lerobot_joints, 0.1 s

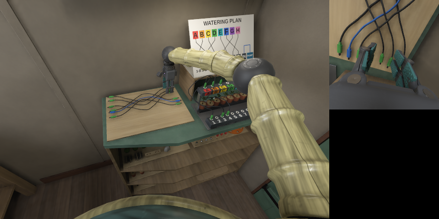R joints 97 -1 66 51 113 76 -73, 923 152 934, -2 2 -100, 86 51 0, 50. Torso joints 667. Base. Camera 130 16 1519, 70 14 -70, 20 -98 0
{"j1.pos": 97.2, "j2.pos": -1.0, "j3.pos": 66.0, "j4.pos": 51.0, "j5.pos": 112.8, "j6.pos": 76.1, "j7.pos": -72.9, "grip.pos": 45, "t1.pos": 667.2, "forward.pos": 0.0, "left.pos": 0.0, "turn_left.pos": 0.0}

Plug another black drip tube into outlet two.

{"j1.pos": 95.8, "j2.pos": -0.2, "j3.pos": 67.3, "j4.pos": 50.5, "j5.pos": 113.6, "j6.pos": 75.9, "j7.pos": -77.8, "grip.pos": 14, "t1.pos": 667.2, "forward.pos": 0.0, "left.pos": 0.0, "turn_left.pos": 0.0}
